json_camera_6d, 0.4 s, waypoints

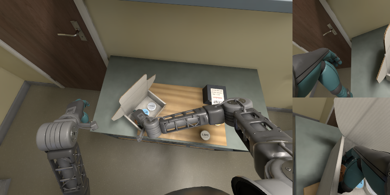R -47 141 789, -1 36 93, -61 -74 28, 52, tips 15 11 124, 24 78 126, 6 77 125, -10 43 56. L -253 76 553, 0 37 93, 36 87 -34, 85, tips 15 3 124, 21 -96 126, 4 -97 125, -12 -97 122. Base. Camera 815, 0 -37 -93
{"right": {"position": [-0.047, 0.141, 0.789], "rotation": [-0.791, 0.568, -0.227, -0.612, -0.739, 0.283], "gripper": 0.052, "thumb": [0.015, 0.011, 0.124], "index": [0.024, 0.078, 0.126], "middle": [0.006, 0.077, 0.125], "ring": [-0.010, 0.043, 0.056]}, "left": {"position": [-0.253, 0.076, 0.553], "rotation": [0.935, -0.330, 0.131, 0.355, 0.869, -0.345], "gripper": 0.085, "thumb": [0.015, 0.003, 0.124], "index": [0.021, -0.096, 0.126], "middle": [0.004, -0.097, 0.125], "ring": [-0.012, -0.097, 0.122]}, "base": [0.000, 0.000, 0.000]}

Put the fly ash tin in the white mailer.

{"right": {"position": [-0.046, 0.142, 0.791], "rotation": [-0.791, 0.569, -0.224, -0.611, -0.738, 0.285], "gripper": 0.073, "thumb": [0.015, 0.002, 0.124], "index": [0.024, 0.092, 0.125], "middle": [0.006, 0.090, 0.125], "ring": [-0.010, 0.042, 0.061]}, "left": {"position": [-0.253, 0.076, 0.552], "rotation": [0.935, -0.331, 0.131, 0.355, 0.869, -0.345], "gripper": 0.051, "thumb": [0.015, -0.015, 0.125], "index": [0.021, -0.078, 0.125], "middle": [0.004, -0.079, 0.125], "ring": [-0.012, -0.080, 0.122]}, "base": [0.000, 0.000, 0.000]}
